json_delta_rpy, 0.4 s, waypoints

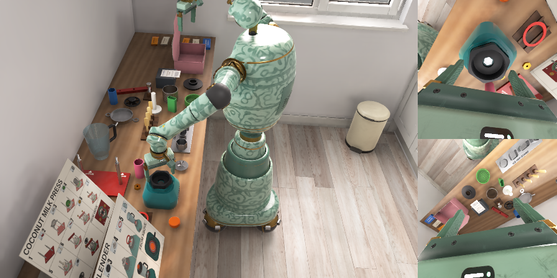R 411 2 491, 0 0 -100, 0 100 0, 110. L 153 647 137, 1 1 -100, 58 82 1, 100. Base. Camera -494 1497 1285, 34 -67 -66, -88 -48 4

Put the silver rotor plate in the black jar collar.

{"right": {"position": {"x": 0.0, "y": -0.4, "z": 0.0}}, "left": {"position": {"x": 10.8, "y": -105.1, "z": 12.5}, "rotation": {"roll": 0.4, "pitch": 0.2, "yaw": -0.6}}}
